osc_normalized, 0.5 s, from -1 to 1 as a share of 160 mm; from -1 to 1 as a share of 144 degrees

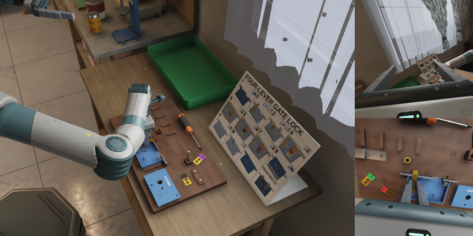R 529 -427 42, 0 0 -100, -38 -93 -1, 13. L 557 -101 512, 56 -83 -7, -83 -55 -12, 128. Base. Camera -51 -1135 1125, 51 47 -72, 67 -74 0

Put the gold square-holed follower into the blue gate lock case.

[0.122, 0.025, 0.139, -0.046, -0.191, 0.060, 0.80, -0.003, 0.000, 0.001, 0.000, 0.000, 0.000, -1.00, 0.000, 0.000, 0.000]
